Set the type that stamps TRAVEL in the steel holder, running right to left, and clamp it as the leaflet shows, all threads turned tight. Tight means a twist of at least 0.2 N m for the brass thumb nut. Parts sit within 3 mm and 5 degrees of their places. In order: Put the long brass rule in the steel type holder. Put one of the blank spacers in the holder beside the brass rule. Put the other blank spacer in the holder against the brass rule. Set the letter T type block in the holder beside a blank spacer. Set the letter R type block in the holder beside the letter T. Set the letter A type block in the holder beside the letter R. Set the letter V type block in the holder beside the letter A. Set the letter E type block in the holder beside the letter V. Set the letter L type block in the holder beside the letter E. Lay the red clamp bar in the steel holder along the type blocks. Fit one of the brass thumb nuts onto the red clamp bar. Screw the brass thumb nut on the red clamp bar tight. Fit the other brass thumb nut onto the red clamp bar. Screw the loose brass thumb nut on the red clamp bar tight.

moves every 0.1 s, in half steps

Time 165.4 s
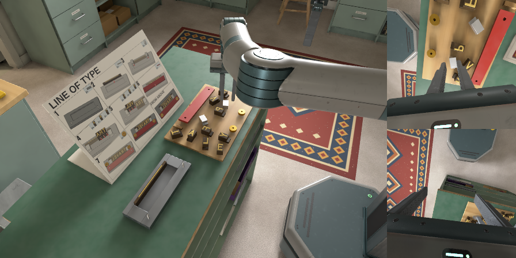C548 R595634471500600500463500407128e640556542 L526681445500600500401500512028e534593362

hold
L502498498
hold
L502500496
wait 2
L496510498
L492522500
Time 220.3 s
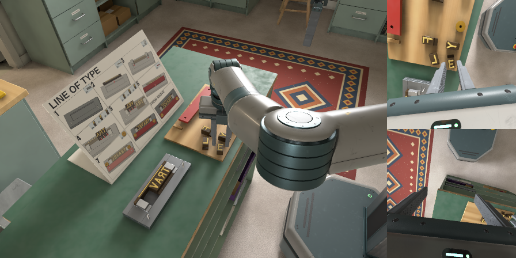C548 R595634471500600500463500407128e639555542 L517681392500600500599500487029e536588314

hold
hold
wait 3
L500498498
hold
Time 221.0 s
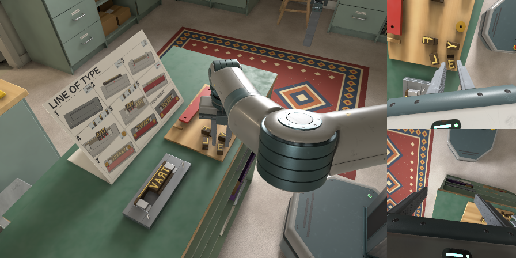C548 R595634471500600500463500407128e639555542 L517681392500600500599500487029e537588313

hold
hold
L502508500
L504518500
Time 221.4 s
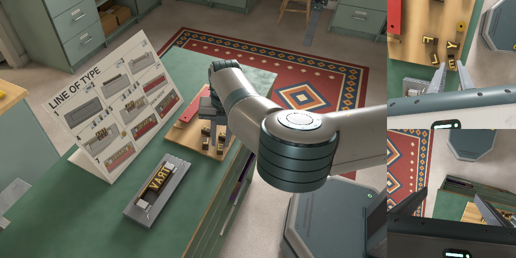C548 R595634471500600500463500407128e639555542 L517682392500600500599500487029e537588313

L504524500
L502524498
L502516498
hold
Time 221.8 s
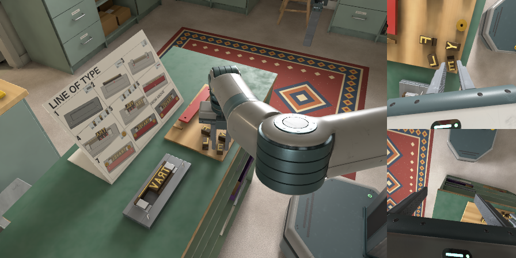C548 R595634471500600500463500407128e639555542 L517686392500600500599500487029e536590314

hold
hold
L502498500500500500471
hold
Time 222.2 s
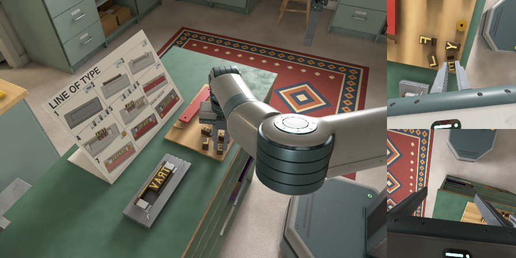C548 R595634471500600500463500407128e639555542 L517686392500600500599500487019e536590314

hold
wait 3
L502474500
L500452498500502500500
L492434492500510500500
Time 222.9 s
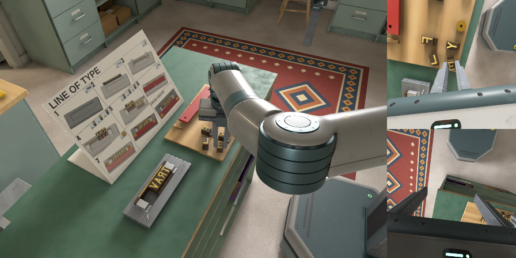C548 R595634471500600500463500407128e639555542 L517681392500600500599500487019e536589313

L480434480500524500500e506470490
L457454463500548500500e508480482
L435474447500570500500e508494478
L421492433500588500500e508510474
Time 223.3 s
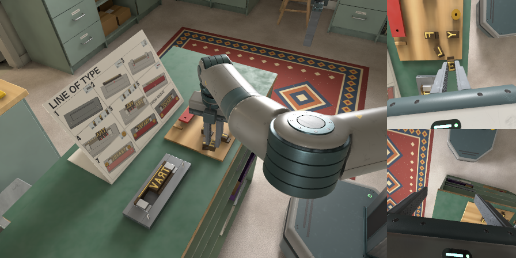C548 R595634471500600500463500407128e639555542 L509675386500600500591500459019e538585309

L411496428500596500500e508514474
L409496426500602502500e506518478
L409496426500602502500e502516488
L411496426498602502500
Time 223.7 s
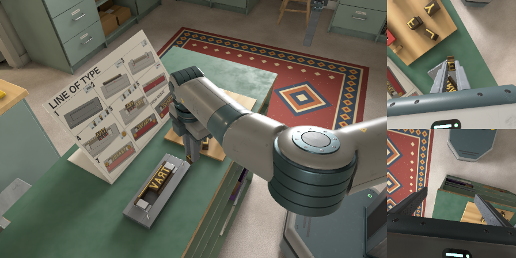C548 R595634471500600500463500407128e639555542 L493674374501600501553500415019e539587304

L411498426498602502500
L411498426498600502500
L411498428500600502500
L413500430500598502500e492516520
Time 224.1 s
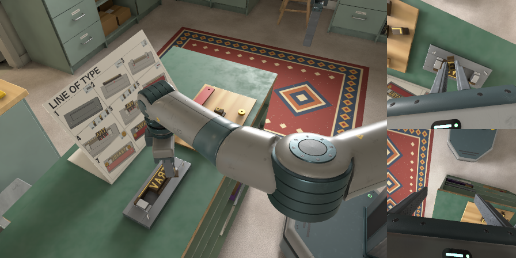C548 R595634471500600500463500407128e639555542 L479675363501600500505500400019e539591304

L417500431500596502500
L431510445498578502500
L453518463498556502500
L476520480498532502500
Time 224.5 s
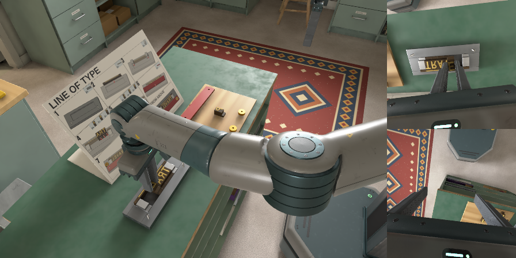C548 R595634471500600500463500407128e639555542 L466677352501600500456500410019e538594308

hold
L498504498500504502500
hold
hold
hold
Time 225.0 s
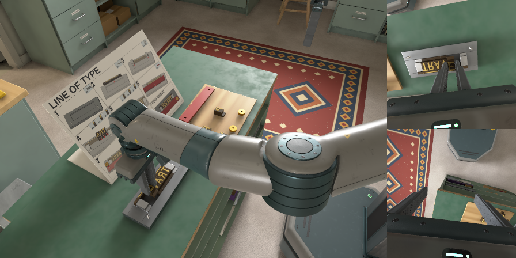C548 R595634471500600500463500407128e639555542 L465678352500600500453500412019e538595308

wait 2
L504494502
L506494502
hold
L504496500
hold
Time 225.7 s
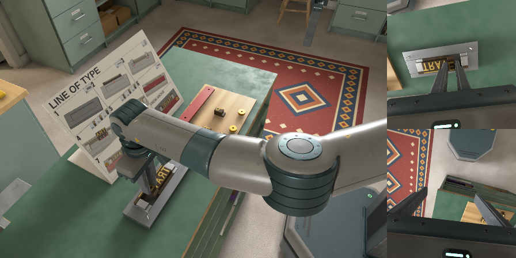C548 R595634471500600500463500407128e639555542 L466678352500600500453500412019e538595308

hold
hold
L502510500
L502520500
L502524500
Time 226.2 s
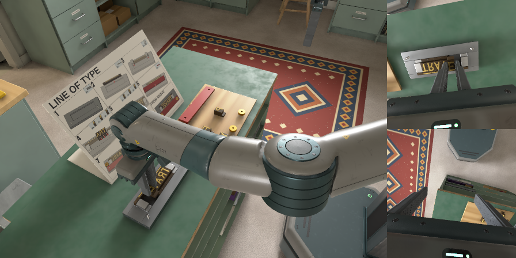C548 R595634471500600500463500407128e639555542 L465680352500600500453500412019e538596308

L500516502
L502510502
L502506504
L504504504
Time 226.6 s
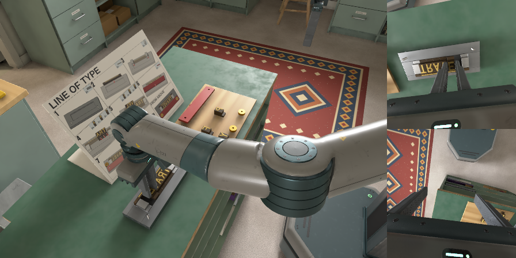C548 R595634471500600500463500407128e639555542 L465683352500600500453500412019e537598309

hold
L504498504
hold
hold
hold
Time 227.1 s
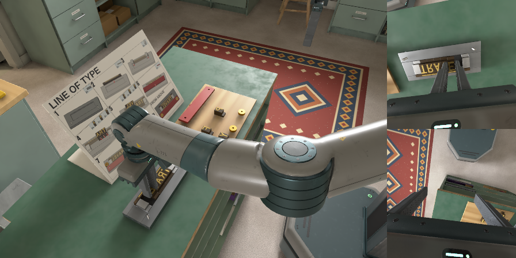C548 R595634471500600500463500407128e639555542 L465683352500600500453500412019e537598309

L504496502500502500510
L504496502500502500507
L504498500
hold
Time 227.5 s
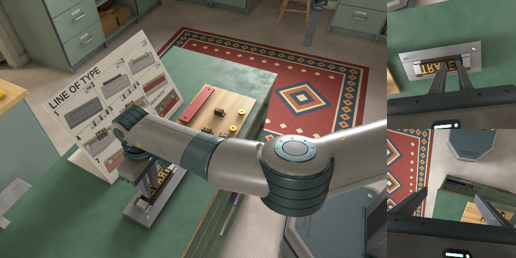C548 R595634471500600500463500407128e639555542 L466683353500600500452500412026e537598309

L502490500
L504474502
L512466514500508500500
L529472529500520500503e502480500
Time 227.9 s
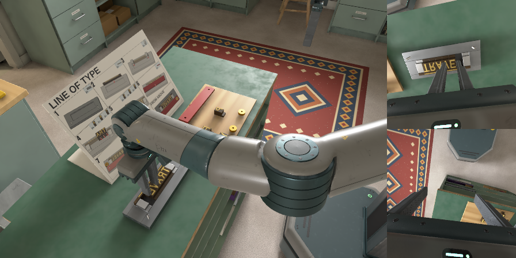C548 R595634471500600500463500407128e639555542 L466680354500600500450500413028e537597309

L551484553500540500500
L573492579500558500500
L590496600500572500500
L602498616500582500500e492494522
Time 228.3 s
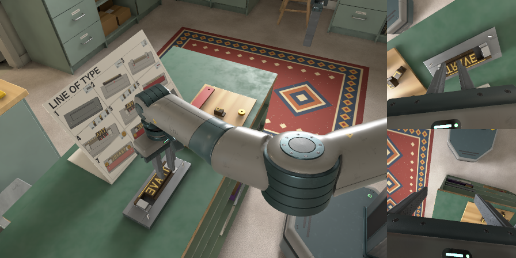C548 R595634471500600500463500407128e639555542 L478679367499600500424499435029e538594308

L606498622500586500500e491492532
L610498626500590498500e487490546
L606498620500586498500
L598498610500580498500
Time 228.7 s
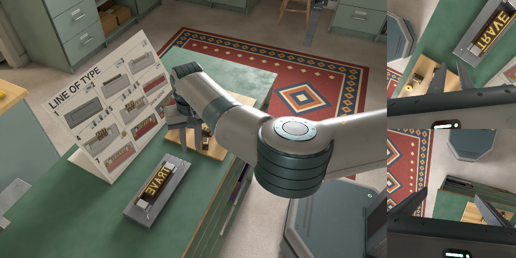C548 R595634471500600500463500407128e639555542 L496679388499600499402499481029e536592314

L582504591502566498500
L559512565502548498500
L537514539502528498500
hold
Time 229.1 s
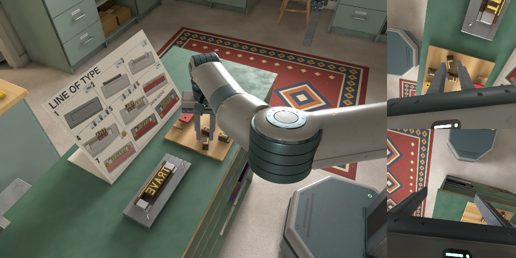C548 R595634471500600500463500407128e639555542 L505681399500600500400500508029e534594320

L508504506500504500500
L504500500
hold
hold
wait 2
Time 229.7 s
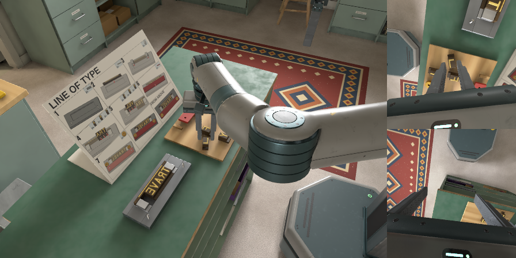C548 R595634471500600500463500407128e639555542 L506681399500600500400500509029e534594321

L500498498
hold
hold
L502498498
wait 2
L502508498
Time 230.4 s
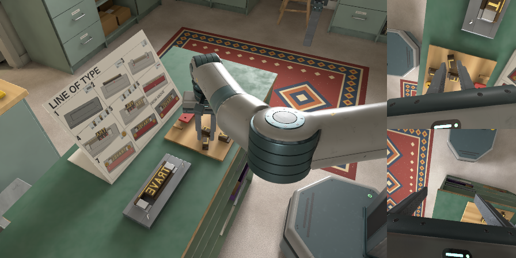C548 R595634471500600500463500407128e639555542 L506681399500600500400500509029e534594321

L502516498e498506508
L502524498500502500500
L500522498
L502516498
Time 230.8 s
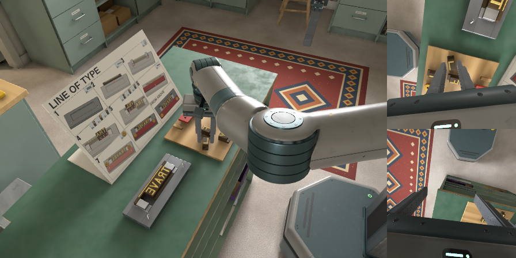C548 R595634471500600500463500407128e639555542 L506685399500600500400500509029e534595321

hold
L502500500
hold
L502498500500500500471
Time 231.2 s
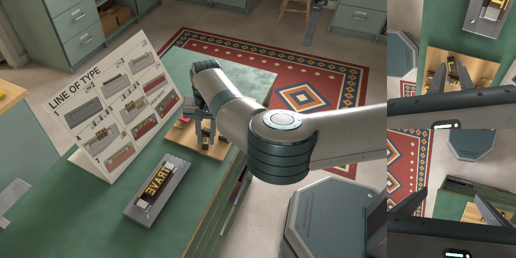C548 R595634471500600500463500407128e639555542 L505686399500600500400500510029e534596321

hold
hold
hold
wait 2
L502476498
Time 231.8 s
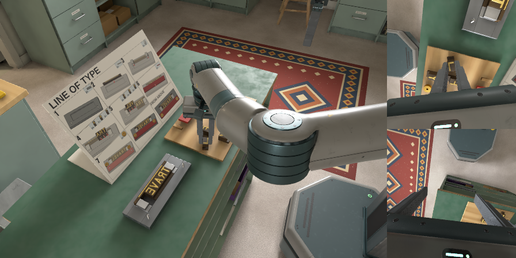C548 R595634471500600500463500407128e639555542 L505686399500600500400500510019e534596321

L500454498500498500500
L494434490502494500500
L484432478502486500500
L465450453500470500500e508474474
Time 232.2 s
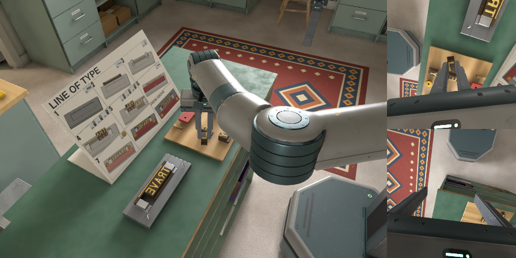C548 R595634471500600500463500407128e639555542 L504677397500600500400500507019e535592319

L445472429500454500500
L424490403500438500500
L410496388500428500500
L404498380500422500500e513508458
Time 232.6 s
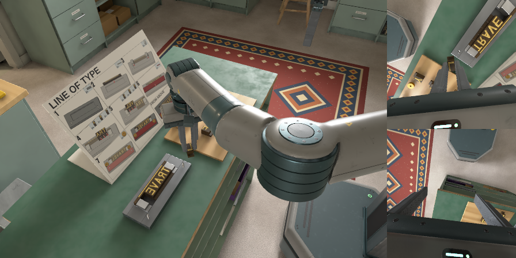C548 R595634471500600500463500407128e639555542 L491674381501600501405501469019e537591311

L404498378498420500500e509504472
L402496376498420502500e508506478
L404496378498422502500e502508492
L410500386498426502500
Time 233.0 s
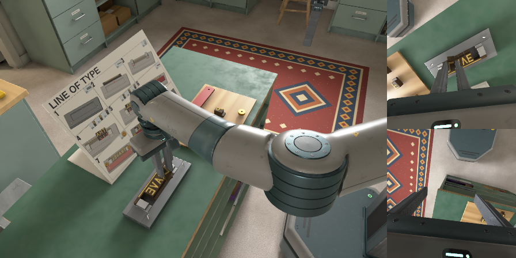C548 R595634471500600500463500407128e639555542 L474674360501600501429501430019e538592306

L420506399498434502500
L441512427498452502500
L463520455498470502500
L484516478500486502500
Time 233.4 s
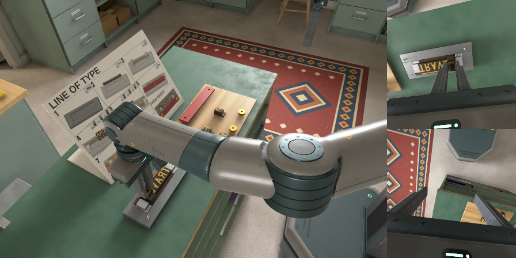C548 R595634471500600500463500407128e640556542 L464677348501600500451500413019e538595307

L496508492500494502500
L502500498
hold
hold
hold
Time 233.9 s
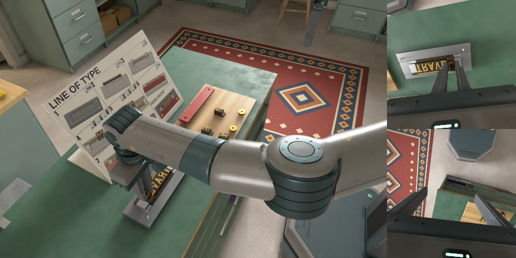C548 R595634471500600500463500407128e640556542 L463678347500600500452500412019e538596307

hold
hold
L504496504
hold
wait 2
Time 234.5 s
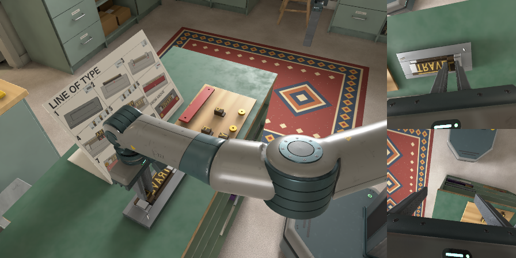C548 R595634471500600500463500407128e640556542 L463678348500600500452500412019e538596307

hold
L502502500
L502508500
L502508502
L502504504
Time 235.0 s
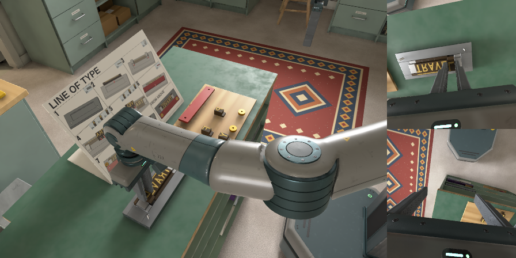C548 R595634471500600500463500407128e640556542 L463680348500600500452500412019e538596308

L504504504
L504508502
L504516502
L502518502
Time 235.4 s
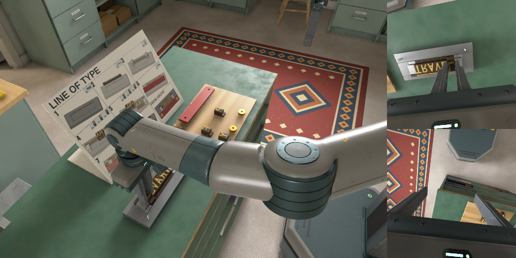C548 R595634471500600500463500407128e640556542 L463682348500600500452500412019e538597308

L502514502
hold
hold
hold
L504496502500500500510
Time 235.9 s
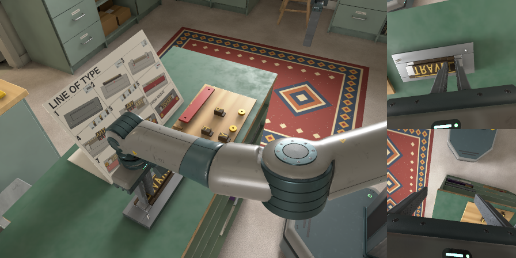C548 R595634471500600500463500407128e640556542 L463683348500600500452500412019e538599309

L504496502500500500507
hold
hold
L502494498500500500520
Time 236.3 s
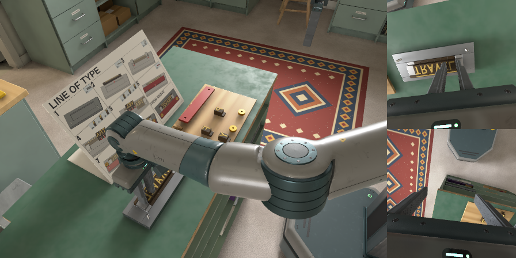C548 R595634471500600500463500407128e640556542 L463683348500600500452500412026e537599309

L502482500
L504468506500498500500e500480508
L513468528500488500500
L523476554500476500500
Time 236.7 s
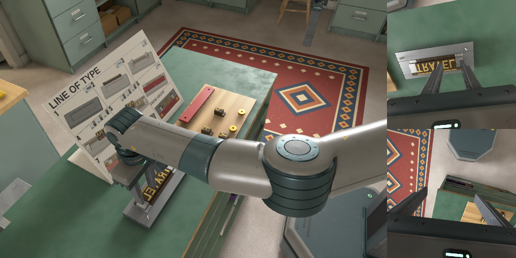C548 R595634471500600500463500407128e639555542 L463680349500600500454500411046e538596309

L538490589500462500500
L546494617500450500500
L555496639500440500500e483490562
L559496647500434500500e481488574
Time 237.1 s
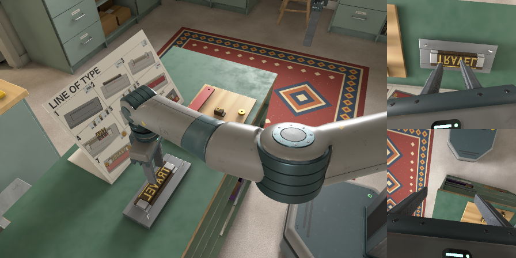C548 R595634471500600500463500407128e639555542 L470679367500600500478500402046e536594314

L561496651500432500500e482488584
L563498653500432500500e484496590
L563498653500432500500e486498598
L563498653502432500500e488498604
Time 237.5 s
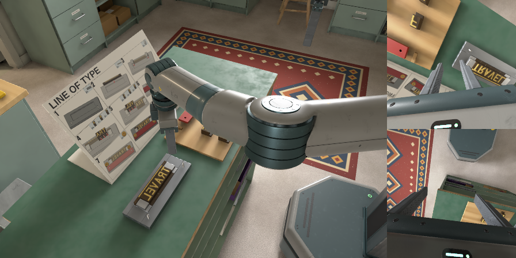C548 R595634471500600500463500407128e639555542 L480679392500600499518500402046e533592328

L561498651502432500500e492498610
L561498651502432500500e496500618
L561498653502432500500e502504622
L559498651502432500500e508506626
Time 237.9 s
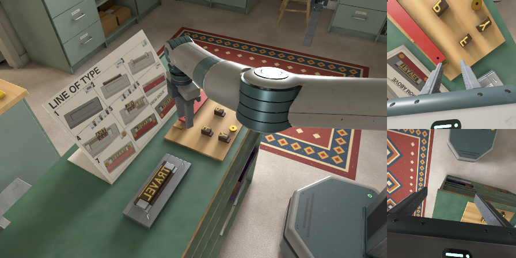C548 R595634471500600500463500407128e639555542 L490679418500600500555500416046e532591347

L557498643502436500500e514504624
L552500629500442500500
L540508599500454500500
L527514568500468502500
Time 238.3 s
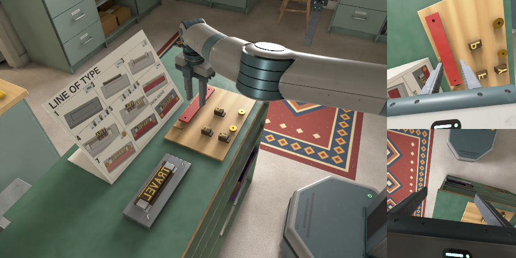C548 R595634471500600500463500407128e639555542 L499679441500600499580499440046e535592366

L515514534
L508506512
L504500500502498500500
hold
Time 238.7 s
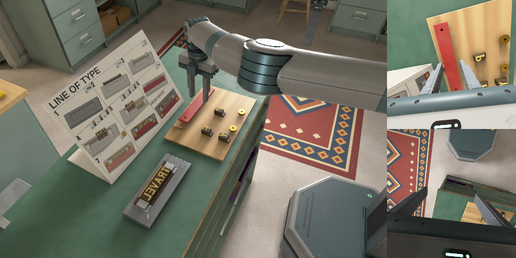C548 R595634471500600500463500407128e639555542 L501681446500600499584500446046e536593370

hold
hold
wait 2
L500500494
hold
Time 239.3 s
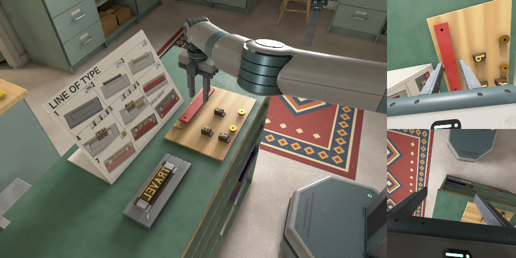C548 R595634471500600500463500407128e639556542 L501681446500600500584500447046e536593370

hold
L502498496
hold
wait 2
L498498500496496502500
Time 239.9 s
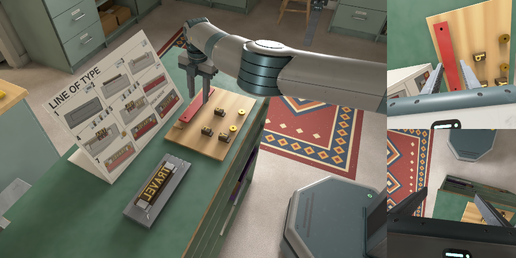C548 R595634471500600500463500407128e639556542 L500681445500600500584500446046e536593370

L496502504492490504500
L496508506490488506500
L498516504490490506500
L498526500494494504500
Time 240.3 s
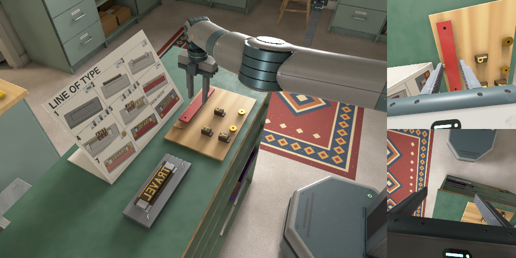C548 R595634471500600500463500407128e639556542 L500683446498600495587500451046e537594374

L500532498
L500526496
hold
hold
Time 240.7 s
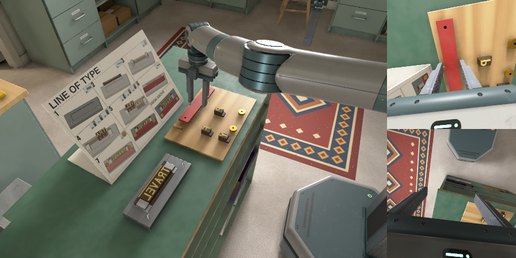C548 R595634471500600500463500407128e639556542 L499687446497600494588500452046e538597376

hold
L502498498500500500460
L502498498500500500460
L502498498500500500463
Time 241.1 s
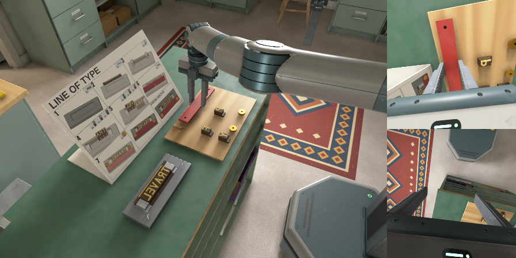C548 R595634471500600500463500407128e639556542 L499687446497600494588500452037e538597376

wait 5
L502476498
L502454498
L500432490e498462494
L498426474e496454476
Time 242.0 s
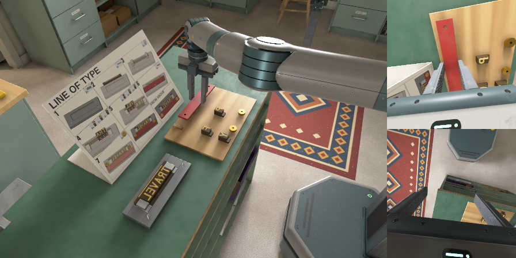C548 R595634471500600500463500407128e639555542 L499682446497600494588500452037e537594375

L489442440502500500500e487458442
L480468404e480474412
L470486373502500498500e478490384
L465494355504500498500e480492372
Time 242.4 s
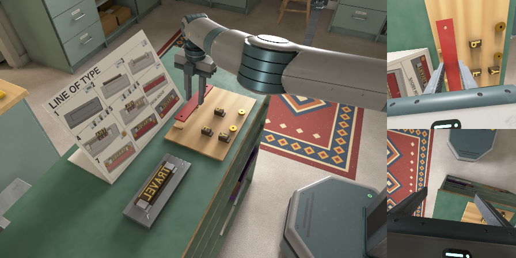C548 R595634471500600500463500407128e639555542 L496675433496600495588500452037e534587361

L463496345e488494364
L465498343502500498500e494500370
L465498343502500498500e502502372
L463498343502500496500e508508378
